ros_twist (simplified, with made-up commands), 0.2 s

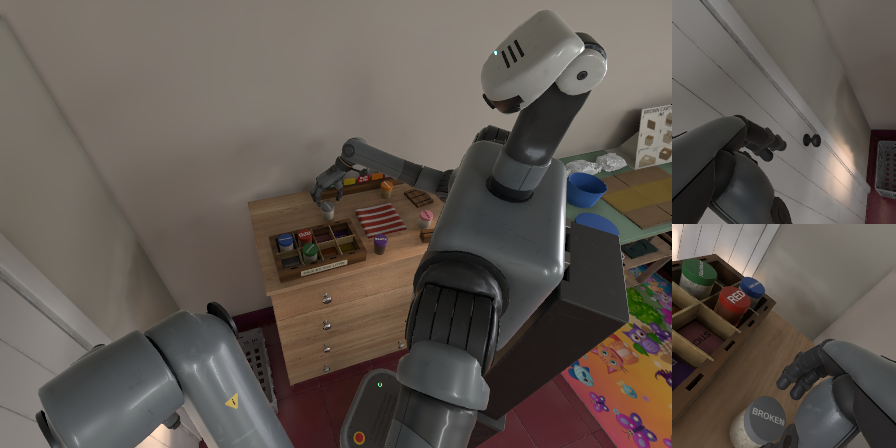R 542 -358 86, 0 1 -100, 71 70 1, 58, tips 17 9 124, 27 84 125, 6 84 125, -13 41 67. L 397 457 457, 0 0 -100, -100 0 0, 96, tips 17 13 122, 29 -106 123, 6 -107 125, -18 -107 121. Base. Camera 116 473 920, 30 -63 -72, -89 -45 2

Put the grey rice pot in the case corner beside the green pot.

right_twist: {linear: {x: 0.000, y: 0.025, z: -0.058}, angular: {x: 0.00, y: 0.00, z: 0.00}}
right_gripper: {position: 0.062}
right_thumb: {thumb_x: 0.000, thumb_y: 0.000, thumb_z: 0.000}
right_index: {index_x: 0.000, index_y: 0.000, index_z: 0.000}
right_middle: {middle_x: 0.000, middle_y: 0.000, middle_z: 0.000}
right_ring: {ring_x: 0.000, ring_y: 0.000, ring_z: 0.000}
left_twist: {linear: {x: 0.000, y: 0.000, z: 0.000}, angular: {x: 0.00, y: 0.00, z: 0.00}}
left_gripper: {position: 0.096}
left_thumb: {thumb_x: 0.000, thumb_y: 0.000, thumb_z: 0.000}
left_index: {index_x: 0.000, index_y: 0.000, index_z: 0.000}
left_middle: {middle_x: 0.000, middle_y: 0.000, middle_z: 0.000}
left_ring: {ring_x: 0.000, ring_y: 0.000, ring_z: 0.000}
cmd_vel: {linear: {x: 0.000, y: 0.000}, angular: {z: 0.00}}
